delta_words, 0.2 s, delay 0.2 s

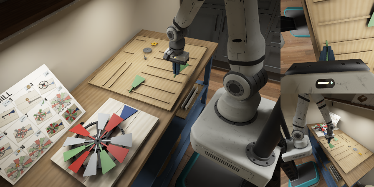R 102 658 804, -1 100 0, -84 -1 55, 5. Base. Camera 744, -9 70 71, 99 13 0

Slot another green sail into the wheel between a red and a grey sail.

R left 66 up 30 near 68 cw 7 close 5 B500500500
